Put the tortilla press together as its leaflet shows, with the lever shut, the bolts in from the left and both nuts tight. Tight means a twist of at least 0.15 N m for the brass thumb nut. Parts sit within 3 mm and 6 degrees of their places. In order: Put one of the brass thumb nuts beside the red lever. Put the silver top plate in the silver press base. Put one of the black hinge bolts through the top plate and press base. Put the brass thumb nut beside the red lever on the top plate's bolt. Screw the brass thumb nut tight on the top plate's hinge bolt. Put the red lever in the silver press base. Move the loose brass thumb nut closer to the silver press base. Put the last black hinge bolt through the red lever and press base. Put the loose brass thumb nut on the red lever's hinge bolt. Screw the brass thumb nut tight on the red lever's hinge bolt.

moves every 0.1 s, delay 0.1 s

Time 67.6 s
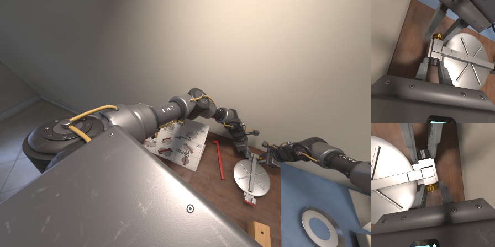C552 R610678322483595524540484590031e622572255 L595676327550577460460479411025e508585341

R501503500527500489500
R501500500526500489470
R501498500516501493500
hold
R499500498501500500500
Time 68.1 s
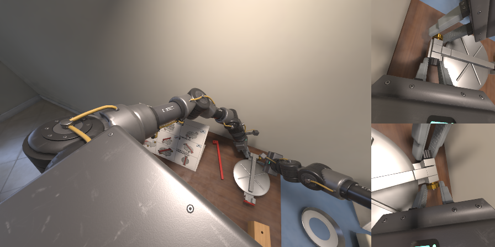C552 R611678323499581559534445576027e632578240 L594677328550577460460480411025e508586341

R499500498499500501500
R498500498494500503500
R498501497488500506500
R498501497484500507500
R499501497484500507500
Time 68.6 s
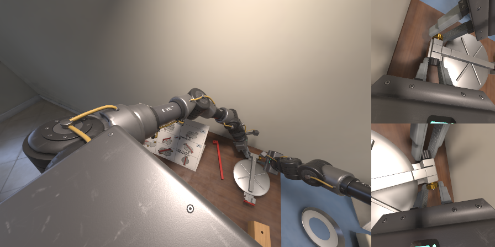C552 R611678322495585552536453580027e631576243 L594677328550577460460480411025e508586341

R499501497487500506500
R499500497490500505500
hold
hold
R499500498498500501500
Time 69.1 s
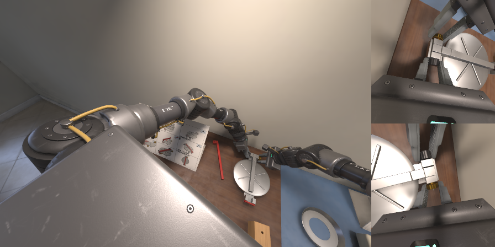C552 R611678322487593534540473588027e627573250 L595677327550577460460480411025e508585341

R499501497493500503500
R499501497488500505500
R499501497487500506500
R499501497488500505500
R499500497492500503500
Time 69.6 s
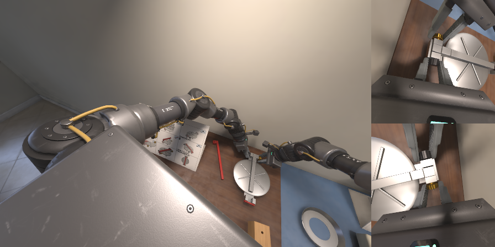C552 R610678321481596521541488591027e621573256 L595677327550577460460480411025e508585341

R499500498495500502500
R499500498
hold
hold
R500499499
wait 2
